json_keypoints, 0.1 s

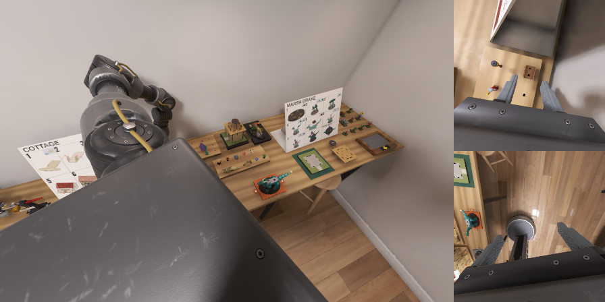R 513 -279 449, 0 0 -100, 0 -100 0, 110. L 149 736 94, -39 13 -91, 32 95 0, 48. Base. Head 50 53. Camera 98 58 760, 39 47 -80, 77 -64 0
{"right": {"points": [512.9, -279.4, 568.9, 512.8, -214.4, 448.9, 512.8, -344.4, 448.9]}, "left": {"points": [195.4, 720.8, 203.5, 159.7, 768.2, 93.9, 138.3, 704.1, 94.0]}, "base": [0.0, 0.0, 0.000], "head": [0.880, 0.919]}

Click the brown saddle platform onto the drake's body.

{"right": {"points": [512.9, -279.7, 568.8, 512.8, -214.7, 448.8, 512.9, -344.7, 448.8]}, "left": {"points": [194.1, 720.9, 199.3, 158.4, 768.2, 89.7, 136.9, 704.1, 89.8]}, "base": [-0.1, 0.0, 0.000]}
